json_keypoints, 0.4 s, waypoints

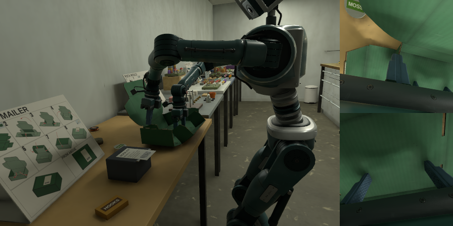R 438 -38 15, 1 0 -100, 1 -100 0, 109. L 537 116 99, 20 1 -98, 1 -100 -1, 0. Base. Camera 57 1056 393, 36 -90 -24, -93 -35 -6
{"right": {"points": [436.8, -37.5, 134.7, 437.0, 27.0, 14.7, 438.2, -102.0, 14.7]}, "left": {"points": [513.3, 114.8, 217.0, 537.3, 106.2, 99.3, 537.1, 126.2, 99.5]}, "base": [0.0, 0.0, 0.000]}

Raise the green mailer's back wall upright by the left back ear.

{"right": {"points": [436.4, -38.3, 114.8, 435.7, 26.0, -5.5, 437.1, -103.6, -4.9]}, "left": {"points": [473.5, 114.7, 195.4, 505.6, 105.4, 79.7, 505.4, 125.4, 79.7]}, "base": [0.2, 0.0, 0.000]}
